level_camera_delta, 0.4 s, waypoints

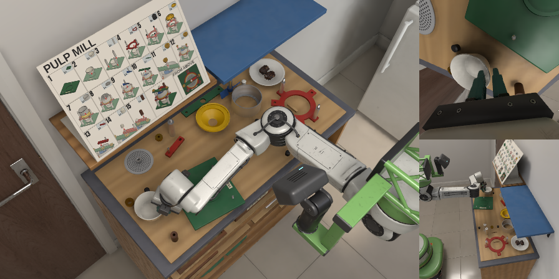R -147 1294 535, -24 97 8, 91 26 -31, 19. Base. Camera 1359, 0 85 53, 100 0 0

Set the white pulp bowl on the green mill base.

R495521503500500500500
